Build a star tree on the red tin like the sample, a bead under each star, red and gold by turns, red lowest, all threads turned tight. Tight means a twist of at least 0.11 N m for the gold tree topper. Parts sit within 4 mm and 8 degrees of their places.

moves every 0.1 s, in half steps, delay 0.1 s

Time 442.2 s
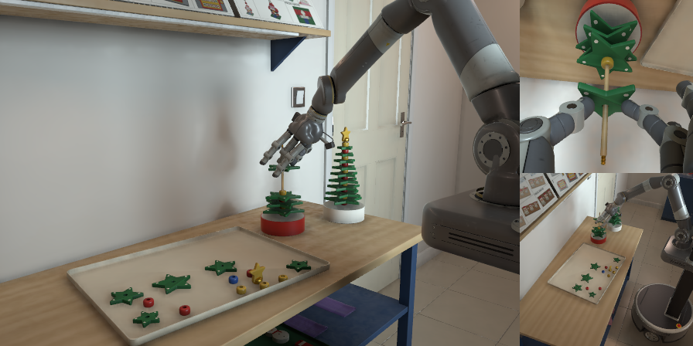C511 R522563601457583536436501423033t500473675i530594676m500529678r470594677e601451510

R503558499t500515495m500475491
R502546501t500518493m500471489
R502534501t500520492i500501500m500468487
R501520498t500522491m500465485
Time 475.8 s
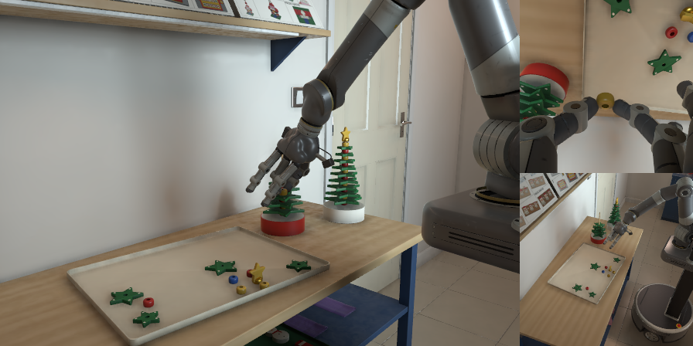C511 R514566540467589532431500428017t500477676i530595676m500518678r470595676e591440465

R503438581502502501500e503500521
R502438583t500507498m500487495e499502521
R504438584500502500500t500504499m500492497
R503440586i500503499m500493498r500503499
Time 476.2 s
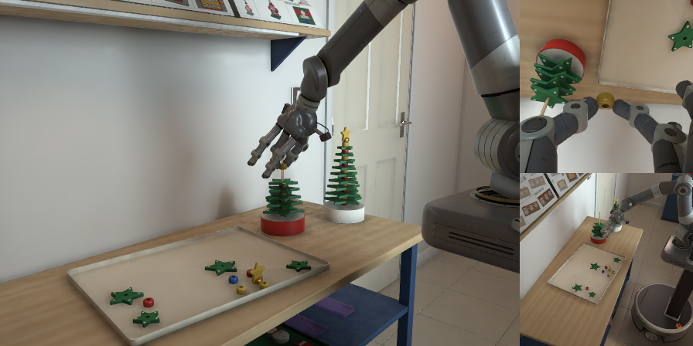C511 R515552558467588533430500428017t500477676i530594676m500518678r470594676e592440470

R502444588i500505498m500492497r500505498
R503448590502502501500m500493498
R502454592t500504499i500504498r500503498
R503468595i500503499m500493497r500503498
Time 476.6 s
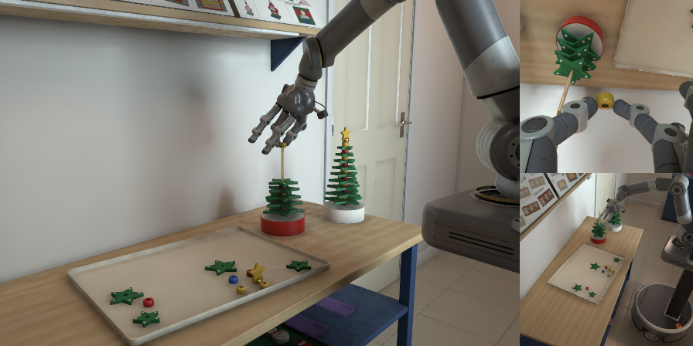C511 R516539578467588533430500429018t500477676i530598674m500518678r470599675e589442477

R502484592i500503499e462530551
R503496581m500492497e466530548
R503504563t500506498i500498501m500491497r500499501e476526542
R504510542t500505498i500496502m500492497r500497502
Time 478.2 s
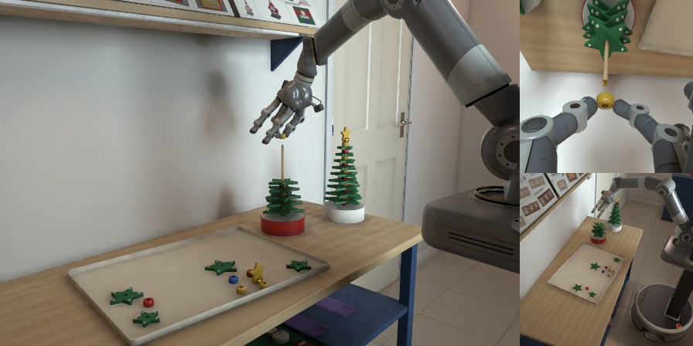C511 R517537604467588534429501429018t500476676i530602672m500518678r470602673e579452493

R504514502
R502516501
R500514500
R500514500
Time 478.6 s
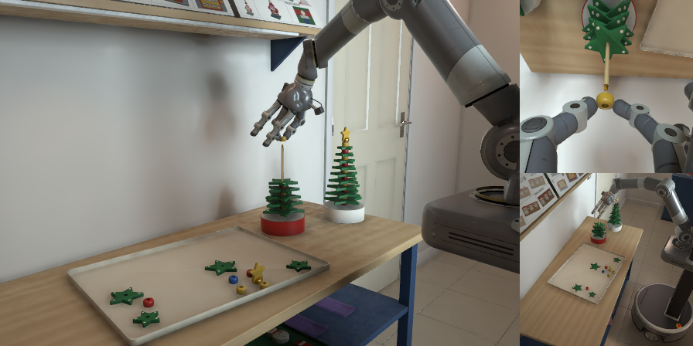C511 R517539604467588534429501429018t500476676i530602672m500518678r470602673e578452494

R500514500
R500514500
R501516498
R501516498
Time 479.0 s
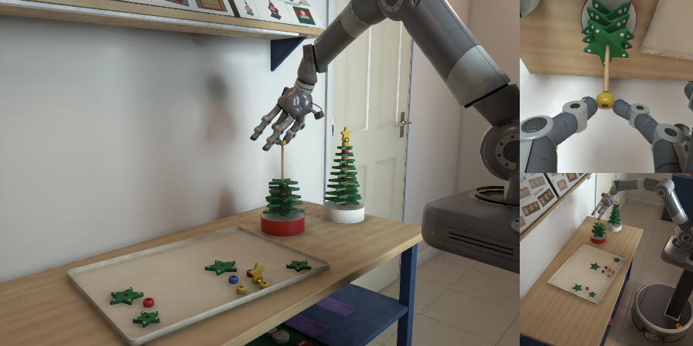C511 R517543604467588534429501429018t500476676i530602672m500518678r470602673e578453494

R500518500
R500532500
R500552500
R500570500
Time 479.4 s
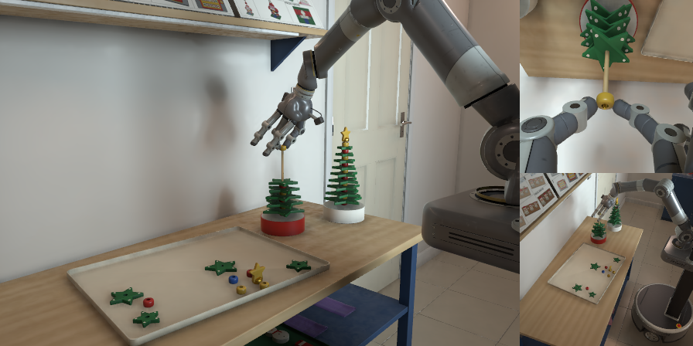C511 R517548604467588534429501429018t500476676i530602672m500518678r470602673e577453495

R502582501t500505498m500492497e479522521
R500578500i500499501
R500566500t500506498i500497502m500490496r500497501
R503546499t500507498i500495503m500489496r500495502
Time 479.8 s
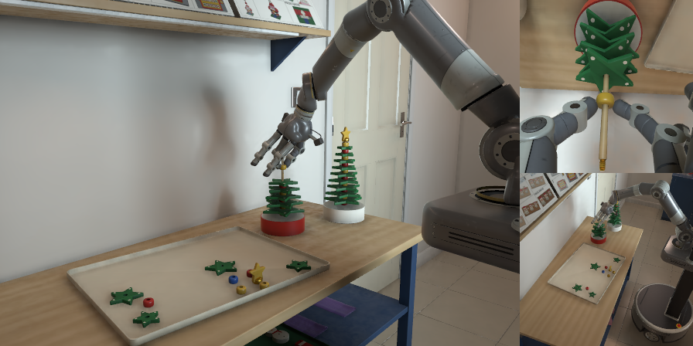C511 R517565604467588534429501429018t500477676i530602672m500518678r470602673e573458500

R503530499t500508498i500495502m500488495r500495502
R501516498t500507498i500496502m500489496r500496502
R500506500t500504499m500493498r500499501
Ri500502499r500502499
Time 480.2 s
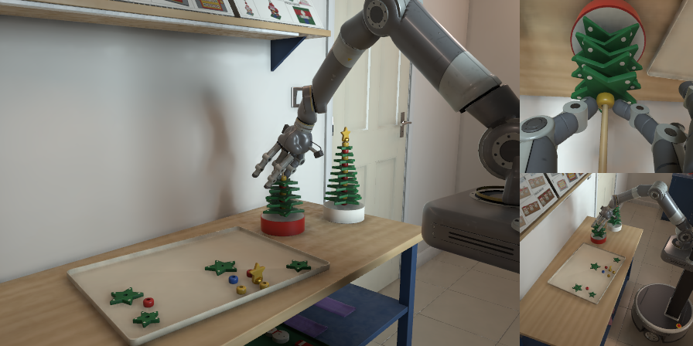C511 R517572604467588534429501429017t500477676i530597675m500518678r470597675e573460503

Ri500504498r500504498
Rt500503499i500503498m500494498r500503499
Rt500501499i500499500m500498499r500499500
R500500500t500499500i500497502m500501500r500497501
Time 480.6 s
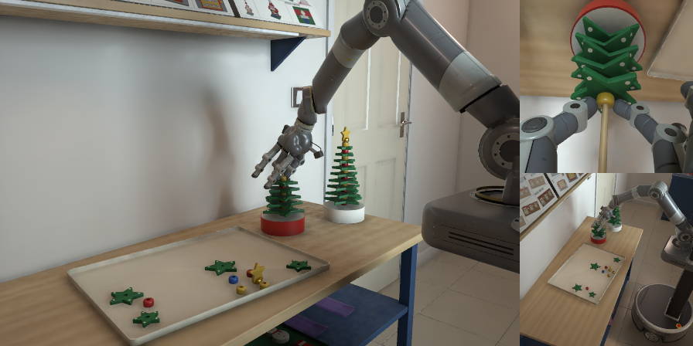C511 R517572604467588534429501429018t500477676i530599674m500518678r470600674e572460503

Rt500498500m500502500
Rt500497500m500503500
Rt500495500i500499500m500504500
Rt500489500i500513492m500512500r500513493
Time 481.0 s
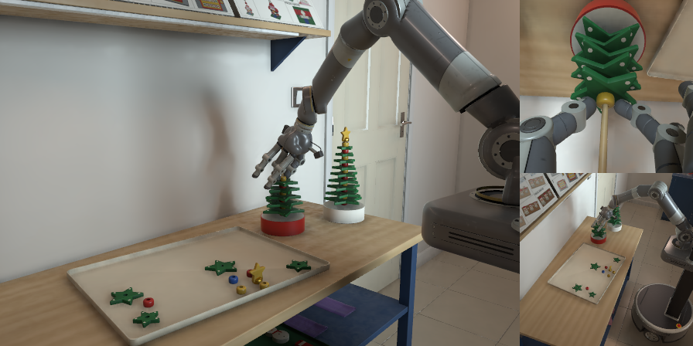C511 R517572604467588534429501429023t500475676i530597676m500521678r470597675e572460503

Rt500491500i500520488r500519489
Rt500494500i500520488
Ri500515489r500512492
Ri500509493r500510493
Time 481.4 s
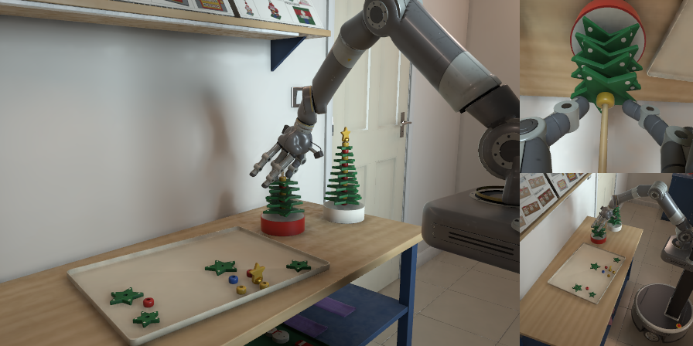C511 R517572604467588534429501429043t500465676i530615665m500532678r470613666e572460503

R505488494t500496500i500505496m500505500r500508494
R513470486m500504500
R532464466500502500500r500502498
R548472446499506502500
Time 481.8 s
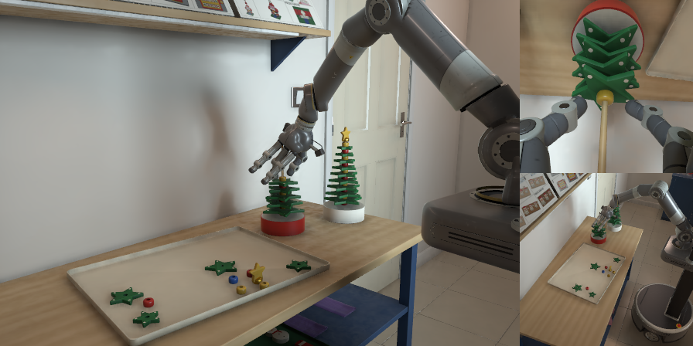C511 R518569603467588534429501429050t500462676i530623658m500536678r470624658e574458501

R536490424499506502500e534458443
R504506409502506501500r500503498
R473520403503508499500
R458526407502510501500r500502498
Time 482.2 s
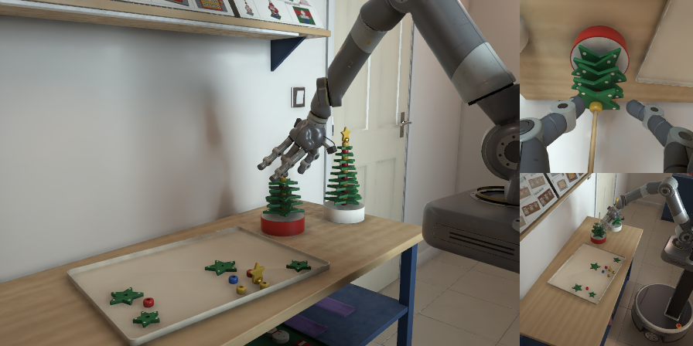C511 R525566587467587536426500432052t500461676i530624657m500536678r470623659e582449489

R449528411502510501500
R445528411502510501500
R441530414502510501500e449518427
R440530418502510501500
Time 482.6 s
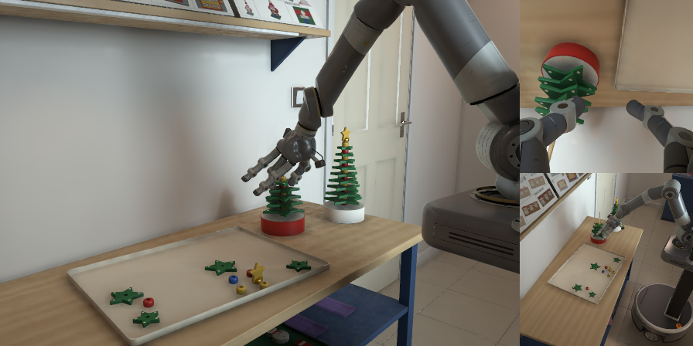C511 R514572567469586540421500438052t500461676i530624657m500536678r470625656e576448476

R438530417504510502500
R437530419504510502500
R439532420504510502500
R438534421504510502500
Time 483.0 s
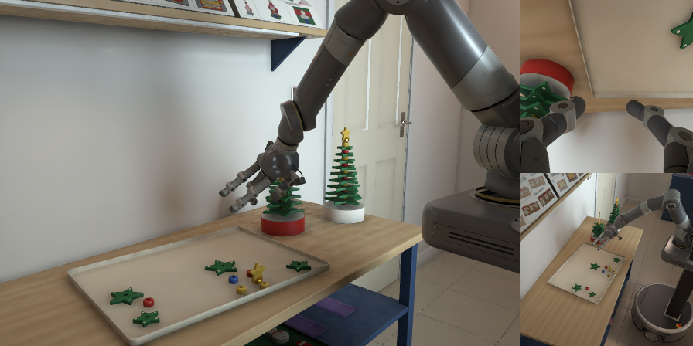C511 R500579549471585544417500445052t500461676i530624657m500536678r470625656e564456458

R438536421504510502500e454570396
R440538422504508502500e460578399
R439540424502506501500
R443544429502506501500
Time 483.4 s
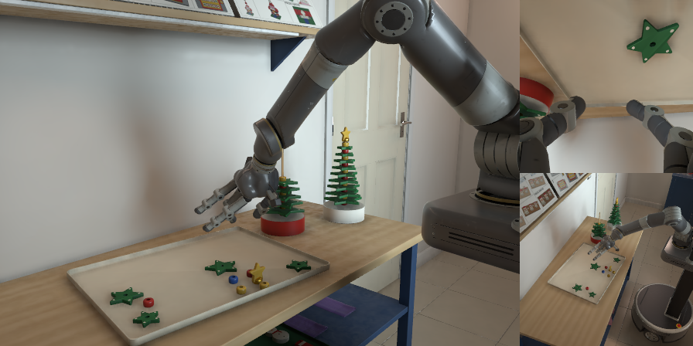C511 R486587532473584548413500451052t500461676i530624657m500536678r470625656e554470436

R453550440502506501500
R463552451502504501500
R478548472
R492542489
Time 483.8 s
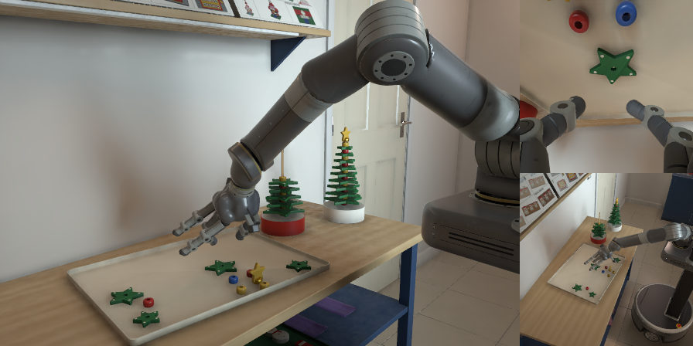C511 R475597518476583550410501456052t500461676i530624657m500536678r470625656e549487422

R500526500
hold
hold
hold
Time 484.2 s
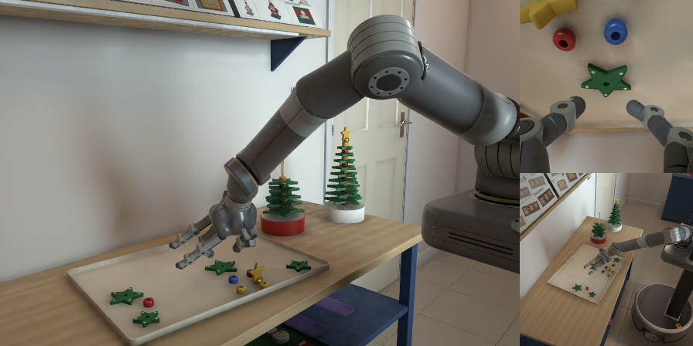C511 R474603517475583550410500456052t500461676i530624657m500536678r470625656e547491422

R503518499t500502500m500498500e495512497
R503534499t500506500m500494500
R501538498
R501532498t500506500m500494500
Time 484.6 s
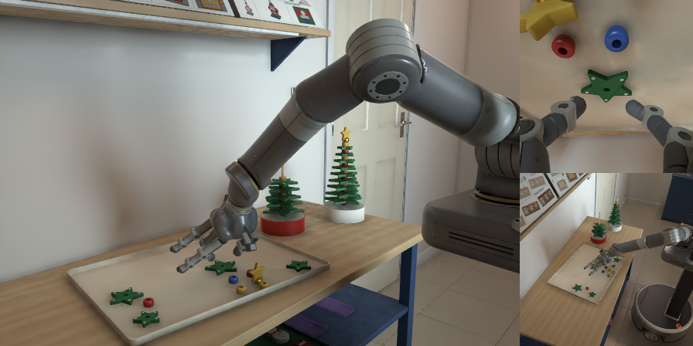C511 R475607517475583550410500455048t500463676i530624657m500534678r470625656e545493422

R503522499t500506500m500494500
R502514501t500506500m500494500
R500508500t500506500m500494500
R500506500t500506500m500494500
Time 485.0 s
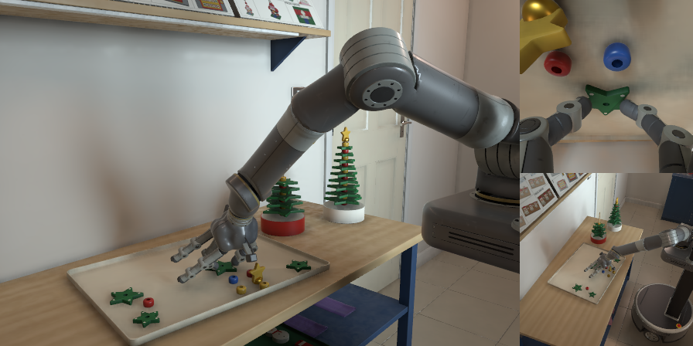C511 R475613516475583550411500455033t500470676i530624657m500527678r470625656e544495423

Rt500506500m500499500
Rt500506500
Rt500506500
Rt500506500
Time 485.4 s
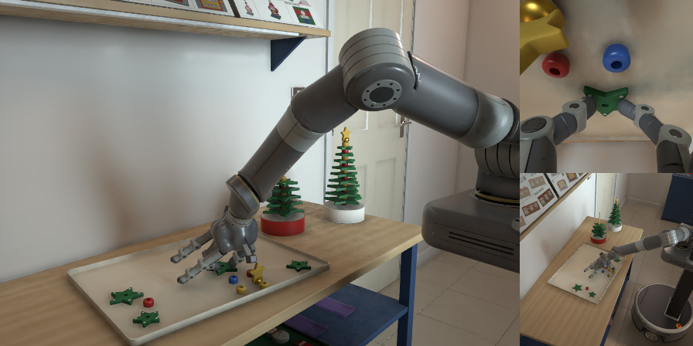C511 R475613516475583550411500455024t500477676i530624657m500525679r470625656e544495423

Rt500504498m500494498r500499501
Rt500511496i500496503m500482494r500494505
Rt500518492i500493506m500471488r500493506
Rt500521491i500492506m500467486r500493506
Ri500492506r500492506
